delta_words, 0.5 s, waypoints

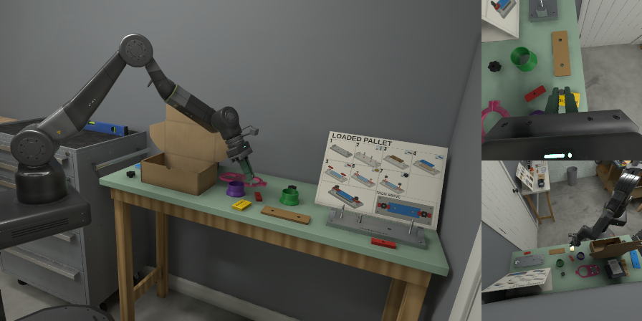R 62 402 1085, 46 87 -19, -38 0 -92, 11. Base. Camera 1382, 2 30 95, 100 -7 0

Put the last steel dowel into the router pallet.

R right 1 near 1 tipaway 0 close 10 B554379499
